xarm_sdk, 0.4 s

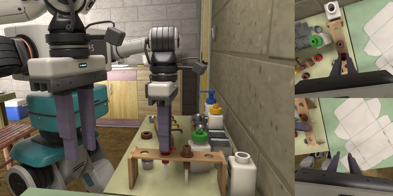R 375 -306 184, 0 0 -100, 0 -100 0, 34. L 460 -102 118, 0 0 -100, 17 -99 0, 18. Base. Camera 649 -574 359, -44 87 -23, 90 44 -3
right.set_servo_cartesian([375.3, -306.4, 183.6, 179.9, -0.1, 0.0])
right.set_gripper_position(224)
left.set_servo_cartesian([460.0, -101.9, 117.8, 179.8, -0.1, 9.5])
left.set_gripper_position(120)
base.move(0.0, 0.0, 0.0)

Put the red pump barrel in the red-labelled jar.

right.set_servo_cartesian([375.0, -306.4, 183.8, 179.9, -0.1, 0.0])
left.set_servo_cartesian([458.6, -98.0, 206.8, 179.9, -0.1, 9.6])
left.set_gripper_position(78)
